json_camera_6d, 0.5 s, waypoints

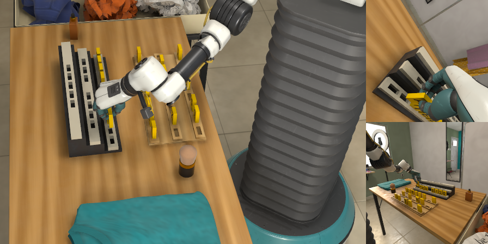R -209 -25 1738, -11 40 91, -98 10 -17, 6, tips 15 35 124, 24 56 125, 6 56 125, -10 43 56, -22 42 51. Base. Camera 1322, 6 -70 -71
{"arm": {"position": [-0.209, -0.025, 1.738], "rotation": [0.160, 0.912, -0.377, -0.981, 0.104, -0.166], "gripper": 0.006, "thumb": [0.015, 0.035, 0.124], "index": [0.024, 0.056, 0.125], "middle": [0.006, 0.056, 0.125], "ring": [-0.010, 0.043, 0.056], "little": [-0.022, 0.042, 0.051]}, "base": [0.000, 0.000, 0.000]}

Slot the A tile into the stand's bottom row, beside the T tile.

{"arm": {"position": [-0.210, -0.017, 1.746], "rotation": [0.166, 0.912, -0.376, -0.980, 0.109, -0.169], "gripper": 0.000, "thumb": [0.016, 0.048, 0.120], "index": [0.023, 0.048, 0.123], "middle": [0.006, 0.051, 0.123], "ring": [-0.010, 0.043, 0.056], "little": [-0.021, 0.041, 0.051]}, "base": [0.000, 0.000, 0.000]}
